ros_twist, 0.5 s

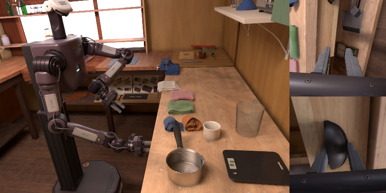R 577 -207 769, 100 -4 1, -1 0 100, 33. L 359 -27 911, 75 -15 -65, -66 0 -75, 27. Base. Camera 684 -1155 1514, -14 90 -42, 99 12 -7

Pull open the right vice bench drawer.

right_twist: {linear: {x: -0.032, y: 0.001, z: 0.000}, angular: {x: 0.00, y: 0.00, z: 0.00}}
right_gripper: {position: 0.000}
left_twist: {linear: {x: -0.001, y: 0.000, z: 0.000}, angular: {x: 0.00, y: 0.00, z: 0.00}}
left_gripper: {position: 0.027}
cmd_vel: {linear: {x: 0.000, y: 0.000}, angular: {z: 0.000}}
